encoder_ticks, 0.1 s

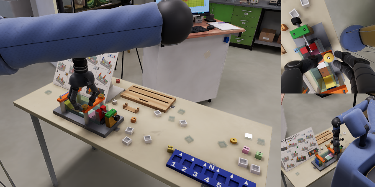R joints 100 51 -109 137 -77 -3 23, 508 -240 139, -2 2 -100, -88 47 3, 32, tips 0 -28 177, 15 27 178, -15 26 178. Torso joints 785. Base. Camera -103 -865 727, 75 40 -53, 48 -88 2
3183,2634,807,3611,1172,2011,2306,32,0,-28,177,15,27,178,-15,26,178,785,0,0,2048

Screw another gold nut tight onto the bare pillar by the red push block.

3180,2627,809,3607,1167,2015,2042,32,0,-28,177,15,26,178,-15,27,178,786,0,0,2048
